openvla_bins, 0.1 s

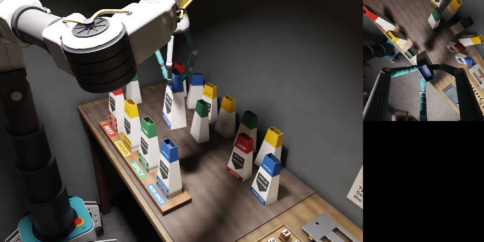R -24 -121 891, -3 81 58, 79 38 -49, 33, tips 0 -22 199, 22 13 199, -18 9 199. Base. Camera 1616, 3 -82 -58

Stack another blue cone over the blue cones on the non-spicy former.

126 137 118 128 125 126 26 128 128 128 128 128 128 128 128 128 128 128 128
